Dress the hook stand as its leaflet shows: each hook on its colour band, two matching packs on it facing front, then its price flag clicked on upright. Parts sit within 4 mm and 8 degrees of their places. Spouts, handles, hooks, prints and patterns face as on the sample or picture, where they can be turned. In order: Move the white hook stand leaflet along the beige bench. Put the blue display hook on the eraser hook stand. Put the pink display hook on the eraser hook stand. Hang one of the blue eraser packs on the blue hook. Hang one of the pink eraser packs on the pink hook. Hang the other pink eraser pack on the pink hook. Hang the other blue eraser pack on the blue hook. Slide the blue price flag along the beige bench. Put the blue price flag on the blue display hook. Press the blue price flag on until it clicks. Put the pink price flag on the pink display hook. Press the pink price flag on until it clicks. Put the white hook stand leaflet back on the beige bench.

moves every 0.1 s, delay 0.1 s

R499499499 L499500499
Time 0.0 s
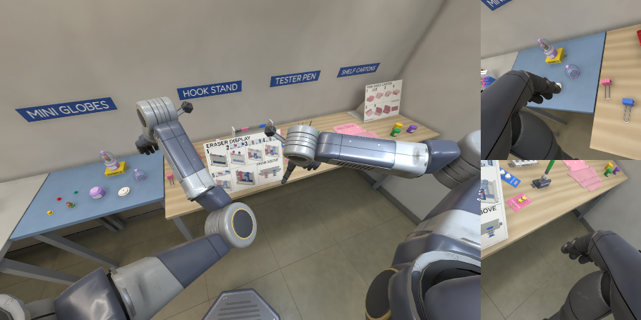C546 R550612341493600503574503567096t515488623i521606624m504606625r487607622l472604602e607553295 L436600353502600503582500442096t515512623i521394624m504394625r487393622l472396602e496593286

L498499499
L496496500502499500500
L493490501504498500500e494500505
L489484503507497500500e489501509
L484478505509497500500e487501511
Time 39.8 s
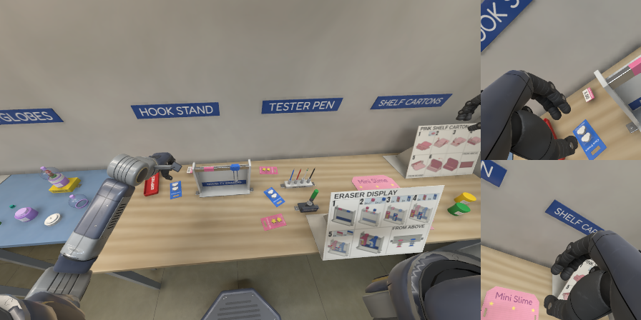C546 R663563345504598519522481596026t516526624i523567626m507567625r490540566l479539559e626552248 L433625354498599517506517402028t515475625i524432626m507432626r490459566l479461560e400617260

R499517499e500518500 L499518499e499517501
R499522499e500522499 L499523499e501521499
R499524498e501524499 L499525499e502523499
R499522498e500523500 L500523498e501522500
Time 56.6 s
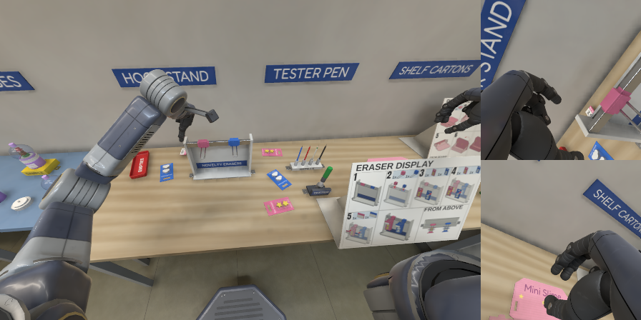C546 R645565344505598521520479596026t516526624i523567626m507567625r490540566l479539559e626554239 L452584367469594516482510402043t515492625i515412626m506457574r490460566l479461559e408581299

R451509494503498500500e499504486 L467510497502518503500t500499500i500501500m501500500r499500500
R450506493503498500500e499503488 L470514498502518503500t500494500i500507500m500500499
R451504493504499500500e500508493 L473517500502519504500t500502500i500501500m500500501r500500501
R454503493504499501500e501516503 L475522501502519504500t500502500
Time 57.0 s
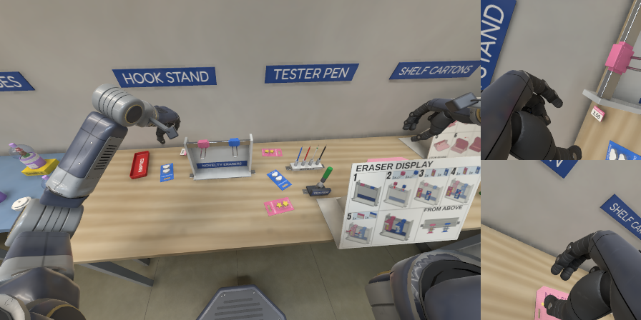C546 R624570343506596526518474595026t516526624i523567626m507567625r490540566l479539559e626556232 L438589366471592527455511411035t515487625i515417626m507457574r490460566l479461559e396589286

R459501495504499501500e503524511 L477526502503518504500
R468500497503499500500e502524514 L479529503503518505500e498512486
R477499498503500500500e501518513 L481532503503518506500e497516479
R488500498e500509509 L481537502503518506500
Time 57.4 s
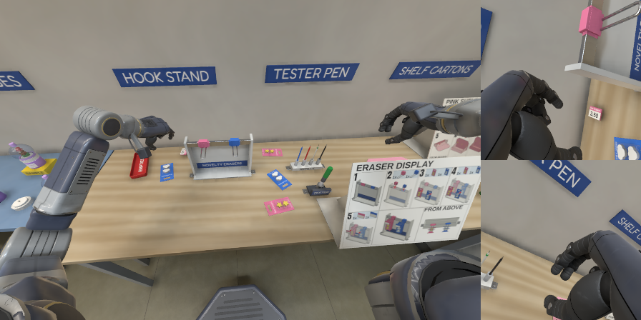C546 R606571341506595532517468593026t516526624i523567626m507567625r490540566l479539559e627566236 L427601369474588539429510430036t515488625i515418626m506457575r490460566l479461560e392599273

L481540503503518505500
L482543504503518506500
L484546504502517506500
L486544505502516506500
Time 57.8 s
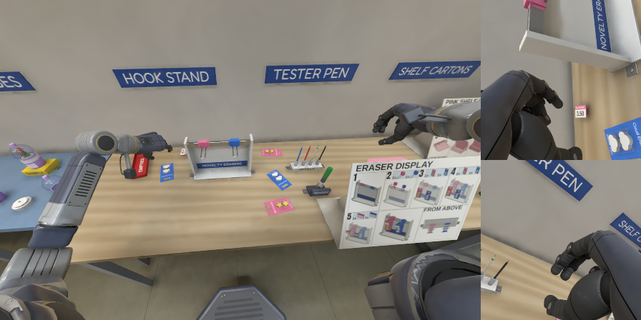C546 R604571341506594533517467593026t516526624i523567626m507567625r490540566l479539559e627568236 L419620371479585549412506452036t515489625i515418626m506457575r490460566l479461560e394607267

L488539505502514505500
L492531504502511504500
L495522503501508503500
L498511501
